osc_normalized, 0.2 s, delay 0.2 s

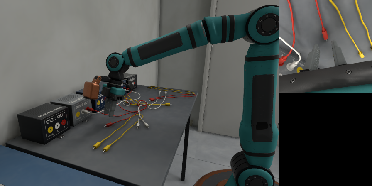R 685 50 865, 15 21 -97, -83 56 -1, 28. Camera 361 769 1198, 24 -93 -29, -97 -25 1

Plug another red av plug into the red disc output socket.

[-0.001, 0.002, -0.093, 0.000, 0.000, 0.007, 0.57]
